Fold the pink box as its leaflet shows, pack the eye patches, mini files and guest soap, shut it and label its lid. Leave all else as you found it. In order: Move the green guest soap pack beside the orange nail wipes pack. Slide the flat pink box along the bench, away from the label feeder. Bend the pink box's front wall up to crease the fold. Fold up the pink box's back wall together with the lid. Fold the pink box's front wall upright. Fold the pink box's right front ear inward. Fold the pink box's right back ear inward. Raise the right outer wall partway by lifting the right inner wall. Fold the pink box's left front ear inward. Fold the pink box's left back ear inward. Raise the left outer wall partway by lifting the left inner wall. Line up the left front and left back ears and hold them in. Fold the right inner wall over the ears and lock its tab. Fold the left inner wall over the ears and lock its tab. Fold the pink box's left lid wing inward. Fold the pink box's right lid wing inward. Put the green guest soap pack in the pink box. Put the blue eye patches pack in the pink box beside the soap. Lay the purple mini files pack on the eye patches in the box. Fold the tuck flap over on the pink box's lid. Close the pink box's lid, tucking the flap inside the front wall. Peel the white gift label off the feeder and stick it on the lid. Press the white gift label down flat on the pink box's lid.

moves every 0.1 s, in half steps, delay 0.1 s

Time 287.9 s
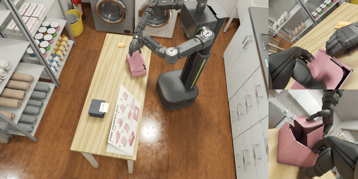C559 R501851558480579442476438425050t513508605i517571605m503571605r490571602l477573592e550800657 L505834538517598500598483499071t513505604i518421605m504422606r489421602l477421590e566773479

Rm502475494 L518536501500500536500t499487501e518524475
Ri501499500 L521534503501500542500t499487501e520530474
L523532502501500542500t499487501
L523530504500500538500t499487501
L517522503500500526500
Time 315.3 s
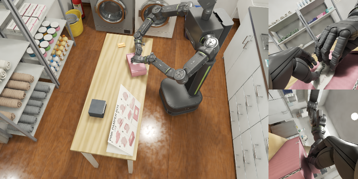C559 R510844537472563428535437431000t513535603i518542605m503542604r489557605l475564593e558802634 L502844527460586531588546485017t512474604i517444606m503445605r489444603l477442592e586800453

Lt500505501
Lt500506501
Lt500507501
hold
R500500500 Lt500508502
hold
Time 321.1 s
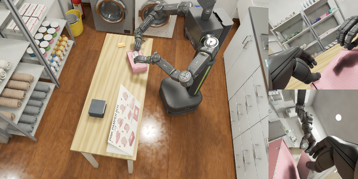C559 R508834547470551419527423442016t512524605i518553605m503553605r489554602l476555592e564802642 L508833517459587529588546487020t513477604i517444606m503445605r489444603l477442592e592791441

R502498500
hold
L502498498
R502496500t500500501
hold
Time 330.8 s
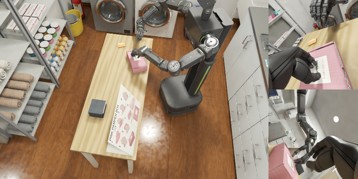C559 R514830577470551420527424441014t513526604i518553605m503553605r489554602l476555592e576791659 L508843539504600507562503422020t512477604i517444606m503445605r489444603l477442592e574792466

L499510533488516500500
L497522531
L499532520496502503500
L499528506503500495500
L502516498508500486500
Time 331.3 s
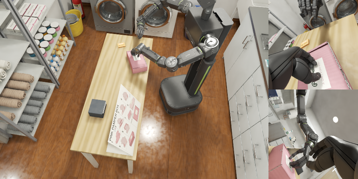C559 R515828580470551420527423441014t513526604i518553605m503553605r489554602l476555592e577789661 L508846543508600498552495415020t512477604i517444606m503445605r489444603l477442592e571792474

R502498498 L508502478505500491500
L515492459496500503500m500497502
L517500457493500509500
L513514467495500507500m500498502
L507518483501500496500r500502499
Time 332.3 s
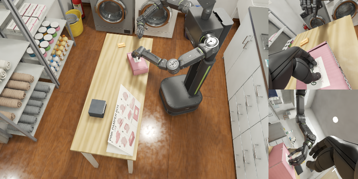C559 R515828581470551419527423442014t513526604i518553605m503553605r489554602l476555592e577789661 L510846536510600501551495414020t512477604i517444606m503445605r489443602l477442592e573792468

L508518485501500496500
L503516493508500485500m500497502r500503499
hold
L503516495506500487500
Lm500495504r501502500
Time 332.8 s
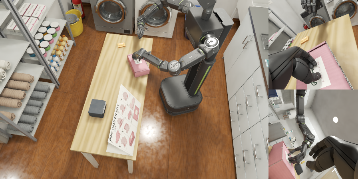C559 R515827581470551419527423442014t513526604i518553605m503553605r489554602l476555592e577789661 L511846533512599502552496414019t512477604i517446605m504446604r489444602l477442592e574792465

Li501498500m499494504
hold
hold
L505506495i500501500m499493504
L505496495m499492505
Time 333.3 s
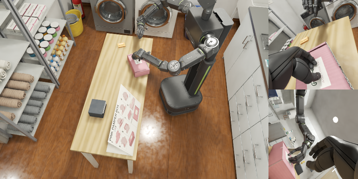C559 R515827580470551419527423442014t513526604i518553605m503553605r489554602l476555592e577789661 L511846533513599504551496414019t512477604i518444605m504446604r490445602l477442592e574793466

L505486495r500501501
L507480493498498500500
L511484484491492510500m499493503
L518490475487488518500m500496501r500503499
L518504475489488518500m501504497r500500499
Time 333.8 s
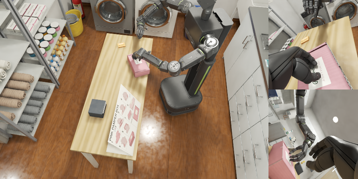C559 R514828580470551419527423441014t513526604i518553605m503553605r489554602l476555592e577789661 L511844531512599501553495416023t512477604i518445605m502439609r490445603l477442592e574791464

L513514484m501505497r500499499
L507524493497496507500m500504497
L504526497498500500500m500502499r500499500
L500518498505500493500
L501512496511500484500i500499500
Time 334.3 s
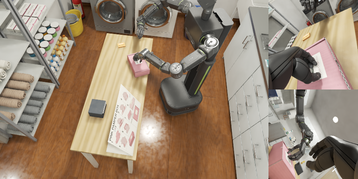C559 R515827580470551419527423442014t513526604i518553605m503553605r489554602l476555592e577789661 L513846529505600498557495418019t512477604i518446605m503445604r489444602l477442592e577791459

L501504494509500484500e496502511
L503494495i500497501m500498502
L503484495
L505478493498500500500m500498502
L512480478495500507500i500501500
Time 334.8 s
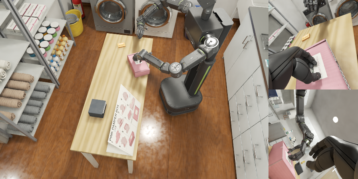C559 R515828580470551419527423441014t513526604i518553605m503553605r489554602l476555592e577789661 L513845528512599502557495418021t512477604i518444606m503444605r490444602l477442592e576791460

L520490460492500512500m500501500
L520506460492500512500
L514518473493500509500
L508524488
L503526495
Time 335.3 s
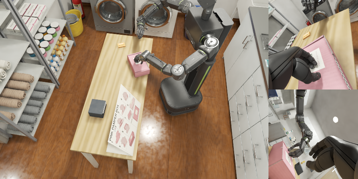C559 R515827580470551419527423441014t513526604i518553605m503553605r489554602l476555592e577789661 L515845522505600498557495418020t512477604i518445606m503444606r490444602l477442592e579790455

L502518498505500493500
L499516494509500484500i500499500
L491514495509500482500m500498501
L481514497504500489500m500497501
R500500498 L476512500499500496500m500496502
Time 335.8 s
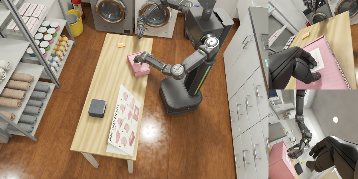C559 R515827580470551419527423442014t513526604i518553605m503553605r489554602l476555592e577789661 L514846523510599502557496418017t512477604i518447605m503447603r490445601l477442592e579792456

L472512501498500500500i500496501
L476512500496500503500m500494503r499497502
Li499494502m500493504r499496502
Li499493502m499491504
Li499492502m499490505r500495502
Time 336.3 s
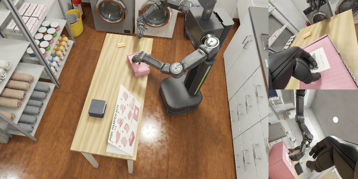C559 R515827580470551419527423442014t513526604i518553605m503553605r489554602l476555592e577789660 L510846523510600501557495418016t512477604i517448604m504449603r489446602l477442592e577792460

Li500491502
Li500491502m499489505r500495501
Li500491502m499488505
hold
R498500500 L500514498i501491501m499487504
Lm499486504
Li501491501m499486505
Lm499485505
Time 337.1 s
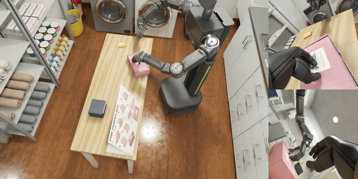C559 R515827580470551419527423441014t513526604i518553605m503553605r489554602l476555592e577789660 L510846523509600501557496418019t512477604i517444605m503447604r490443602l477442592e577792460

Li501493502
Lm499484505r499499500
Lm499484505
Li500494501m499484505r500501500
Rt500494500i500506500m500506500r500506500l500505499 L500510500t500506500i500488500m499477503r501496500l500494500
Rt500489500i500512500m500511500r500511500l500510500 L500500500t500511500i500481499m499469502r501491500l500489500
Rt500484500i500516500m500516500r500515500l499515500 L500488500t500516500i500474498m500462499r500487500l500485500
Rt500483500i500517500m500517500r500517500l500514500 L502478502t500518500i500479498m500459496r500485500l500485498e493482497
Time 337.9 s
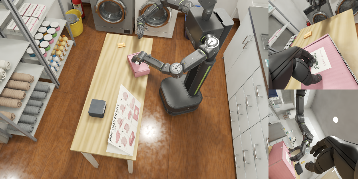C559 R515828580470551419527423441030t513518604i518561606m503561605r489562602l476563592e577789660 L510845523509600501557495418040t512484604i518429605m503434605r490435603l476434592e577791460

R500494500t500482500i500517500m500517500r500517500l501513498 L507458495500498498500t500515500i500492500m500466493r500486500l500488497
R504484499t500488500l502508498 L516424485500496500500i500501501m500498499
R506474497l501506498 L533408466501490504500i500504501m500516503
R506468497 L553412440499484506500m500520504
R504466497 L569426419499478508500i500502500
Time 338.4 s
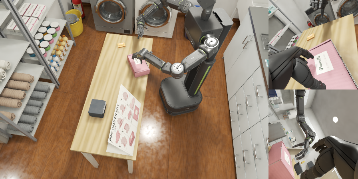C559 R514825581470551419527423442069t513498605i518581606m503580605r489581602l477580590e577789661 L512834520508600501559495420075t512502604i518418605m503411604r490419603l476419589e578786455

R502468498 L578438408499476508500e584462397
R502468498 L583442403499474508500
R504468499 L585444402497474509500
R504472499 L571452419499478508500
L548468447499486504500
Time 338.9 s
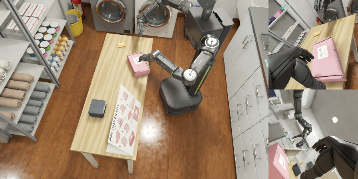C559 R514819580470551420527423441070t513498605i518581606m503581605r489581602l477580590e578786663 L526822503501600500572499431070t512502604i518420605m503419605r490419603l476419589e594779436

hold
L509496490
hold
hold
hold
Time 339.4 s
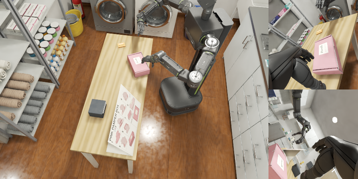C559 R514818580470551419527423441070t513498605i518581606m503581605r489581602l477580590e578785663 L530819498500600500575500434070t512502604i518420605m503419605r490419603l476419589e601777430

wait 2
R504498499
hold
R506496499
hold
R504498499
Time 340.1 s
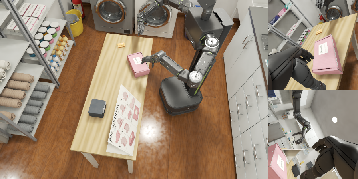C559 R515817580470551420527423441070t513498605i518581606m503581605r489581602l477580590e579785663 L530819498500600500575500434070t512502604i518420605m503419605r490419603l476419589e601777430

hold
hold
hold
hold
hold
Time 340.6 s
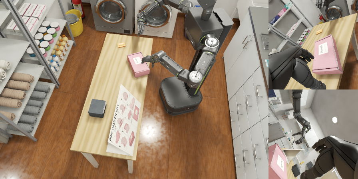C559 R515818580470551419527423441070t513498605i518581606m503581605r489581602l477580590e579785663 L530819498500600500575500434070t512502604i518420605m503419605r490419603l476419589e601777430

hold
hold
hold
hold
hold
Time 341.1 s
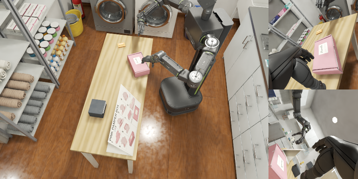C559 R515817580470551419527423441070t513498605i518581606m503581605r489581602l477580590e579785663 L530819498500600500575500434070t512502604i518420605m503419605r490419603l476419589e601777430

done
